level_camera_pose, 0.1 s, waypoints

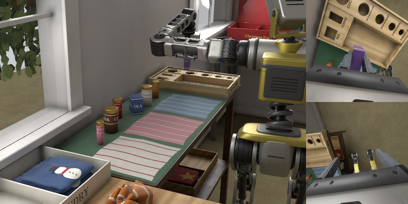R 636 407 1997, 0 100 0, 95 0 -30, 110. L 177 500 2050, 3 98 17, 98 0 -20, 28. Base. Camera 678, 0 34 94, 100 -1 0
R659602749500600500595500470110 L544625763503598517598500480028 B500500500

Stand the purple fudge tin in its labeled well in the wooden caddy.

L543625765501598517600500491024
